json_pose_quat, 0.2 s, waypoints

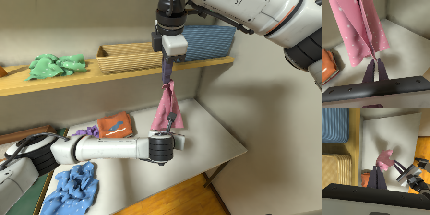R 521 -113 1198, 34 -5 -94, -94 -7 -34, 2. L 460 -123 933, 63 -29 -72, -42 -91 0, 12. Base. Head -12 40. Camera 153 -18 1376, 75 -16 -64, -21 -98 0
{"right": {"position": [0.521, -0.113, 1.198], "rotation": [0.102, -0.716, 0.676, -0.142], "gripper": 0.002}, "left": {"position": [0.460, -0.123, 0.933], "rotation": [0.081, 0.905, -0.199, 0.366], "gripper": 0.012}, "base": [0.000, 0.000, 0.000], "head": [-0.208, 0.700]}

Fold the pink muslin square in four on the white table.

{"right": {"gripper": 0.001}, "left": {"position": [0.461, -0.124, 0.932], "gripper": 0.006}}
